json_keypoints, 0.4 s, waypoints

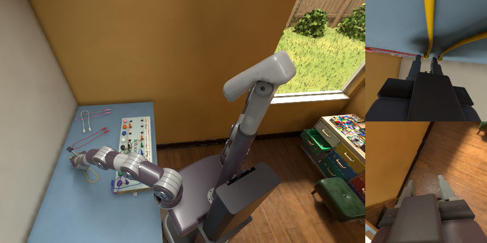R 235 -516 260, 26 -48 -84, -95 -28 -13, 60. L 650 557 24, 79 21 -57, -26 97 -1, 28. Base. Camera -250 337 1043, 60 -38 -70, -50 -87 5
{"right": {"points": [204.0, -457.6, 359.9, 273.1, -504.5, 264.9, 196.7, -526.8, 254.2]}, "left": {"points": [555.1, 531.5, 92.7, 644.0, 579.8, 24.0, 656.5, 533.6, 24.3]}, "base": [0.0, 0.0, 0.000]}

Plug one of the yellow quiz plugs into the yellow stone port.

{"right": {"points": [203.5, -458.2, 359.7, 272.6, -505.1, 264.6, 196.2, -527.4, 254.0]}, "left": {"points": [554.5, 530.1, 84.2, 643.4, 578.7, 15.6, 656.1, 532.5, 16.0]}}
